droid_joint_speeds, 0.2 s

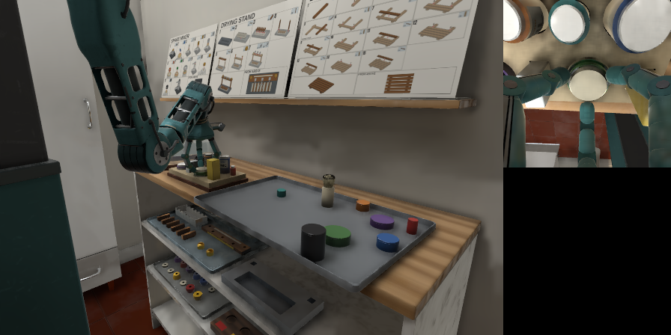R joints -13 7 118 22 -90 151, 431 127 56, 2 1 -100, -65 -76 -2, 45, tips 0 -30 152, 28 16 152, -27 15 152. Torso joints 714. Camera -217 -525 287, 79 55 -25, 57 -82 -1

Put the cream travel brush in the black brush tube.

[0.00, 0.00, 0.00, 0.00, 0.00, 0.00, 0.65, 0.000, 0.000, 0.000, 0.000, 0.000, 0.000, 0.000, 0.000, 0.000, 0.000]
